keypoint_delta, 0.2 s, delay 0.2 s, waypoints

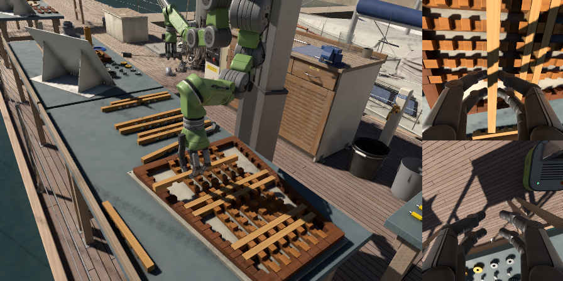R -207 547 1835, 0 100 0, 28 0 -96, 23, tips 18 -19 146, 18 19 146, -18 19 146, -18 -19 146. L -11 564 733, 5 100 -8, 58 -10 -81, 11, tips 19 13 146, 18 -14 146, -18 -14 146, -18 14 146. Base. Camera 633, 4 52 85, 100 -7 0

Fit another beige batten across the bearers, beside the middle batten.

R500500500501500496499500505t500499501i500500500m500500500r500501500 L589507444492501510504498492t500475486i499535479m499536478r499463477 B500500500
